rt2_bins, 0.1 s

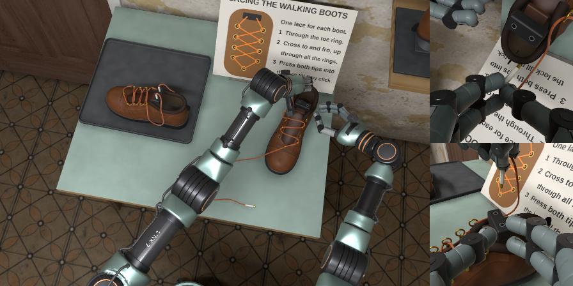R 788 -45 937, 35 88 -32, 94 -34 9, 8, tips 0 -13 146, 12 12 147, -12 12 147. L 817 36 989, 60 -30 -75, -24 82 -52, 0, tips 0 7 145, 12 -5 147, -12 -4 146. Base. Camera 134 4 2144, 33 15 -93, 43 -90 1

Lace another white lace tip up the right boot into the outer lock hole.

0 128 128 128 128 128 128 238 128 128 128 128 128 128 128 128 128 126 127 123 128 130 127 255 128 128 128 128 128 128 128 128 128 128 128 128
